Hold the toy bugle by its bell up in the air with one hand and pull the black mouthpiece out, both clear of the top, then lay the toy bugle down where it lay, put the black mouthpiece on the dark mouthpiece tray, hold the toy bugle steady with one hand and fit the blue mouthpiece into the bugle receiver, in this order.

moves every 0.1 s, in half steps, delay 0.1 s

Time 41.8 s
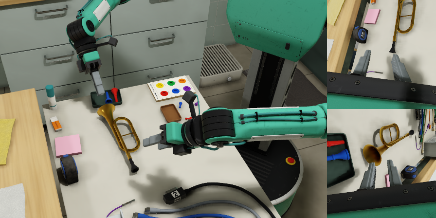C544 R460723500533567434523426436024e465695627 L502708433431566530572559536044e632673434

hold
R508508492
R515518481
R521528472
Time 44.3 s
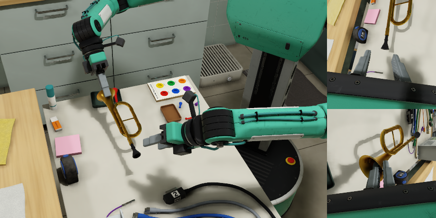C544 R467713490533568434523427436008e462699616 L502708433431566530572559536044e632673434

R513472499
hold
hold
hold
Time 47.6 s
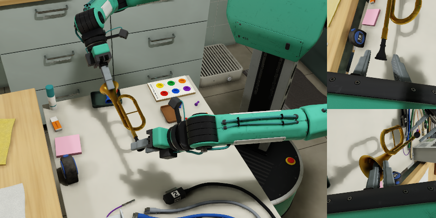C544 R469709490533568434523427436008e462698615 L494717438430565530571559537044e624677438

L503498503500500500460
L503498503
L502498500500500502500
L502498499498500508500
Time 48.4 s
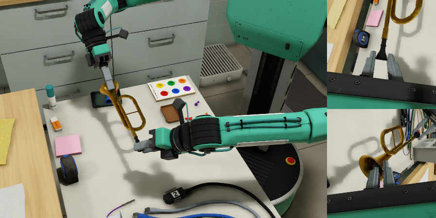C544 R469709489533567434523426436008e462698614 L494716437423557527563569535023e630683437

L511500480485494527500
L515500471488496524500
L522502460491496518500
L521500464493496513500
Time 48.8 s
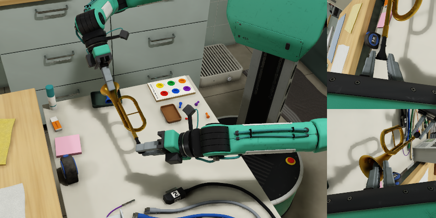C544 R469709490533568434523426436008e462698615 L495717433412543520548583529023e637692437

L514500477496498507500
L510500486499500504500e501508502
hold
hold
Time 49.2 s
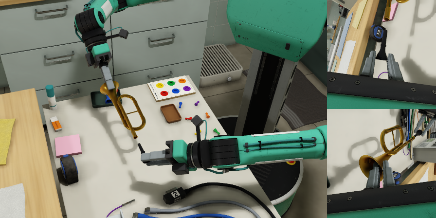C544 R469709490533568434523426436008e462698615 L498717428410539519543586528023e639693437

hold
hold
R495516503 L496492524497506503500
R486536507499500498500 L490488549493514504500
R484554508 L484486572490520506500
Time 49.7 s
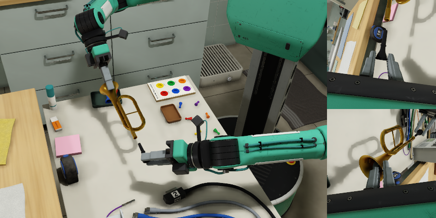C544 R468712490533567434523426436008e463699616 L497717431410538521543587525023e638694438

R488564505499502498500 L480482588487526509500
R495566503 L479482594487526509500
R501560502 L481480594487526509500e468510513
R502548500 L481480592487528509500e466508514
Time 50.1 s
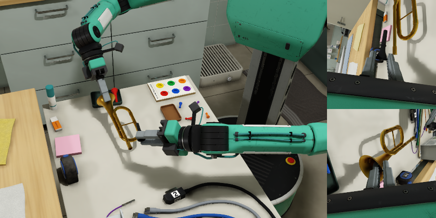C544 R465726491534566433521426437008e466704618 L492713450413536534541591509023e632697441

R504538501 L481480594487528509500e460512519
R504524501 L481480594487528509500e458510520
R501510502 L481482594487528511500e453508521
R502502500 L483482593487526509500
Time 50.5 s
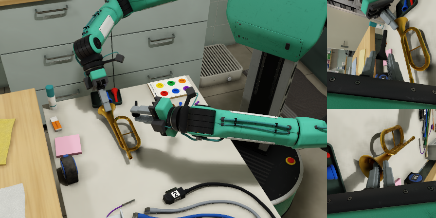C544 R465734491534567433521426437008e467706618 L487709471419534549534594491023e624699444

L484482591487526509500
L486484575490522508500
L490490555495516505500
L497492528497508503500
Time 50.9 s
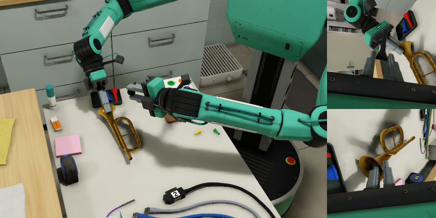C544 R465734491534567433521426436008e467707618 L484707487426533559526594479023e617699448

L502496509
hold
hold
R501498502500500500517
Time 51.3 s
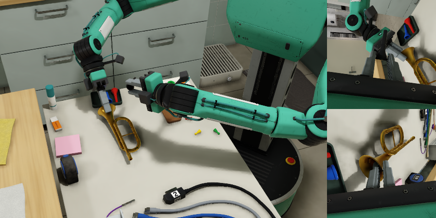C544 R465734491534567434521426436008e467706618 L483706491428533561524594477023e615700449

hold
hold
R504496501
R503494503
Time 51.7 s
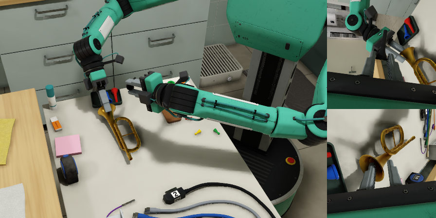C544 R465734491534567434521426436025e467706618 L483706491428533561524594477023e615700449

R497484514
R489470526500500502500
R486452540499496504500
R487442546501490504500
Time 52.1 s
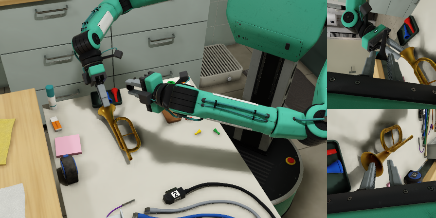C544 R463728496534567434523426437025e466701623 L483706491428533561524594477023e615700449

R500444533504480509500
R517454513504472516500
R527460500504470517500
R529464499504470517500
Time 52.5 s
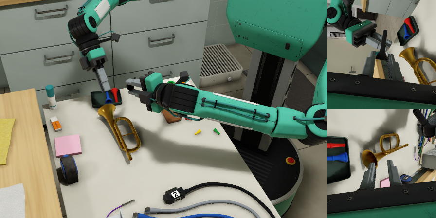C544 R465718500538572443542431441025e463695622 L483706491428533561524594477023e615700449

R529466499504468517500
R527466498504468517500
R528464497506468516500
R528464497506470516500
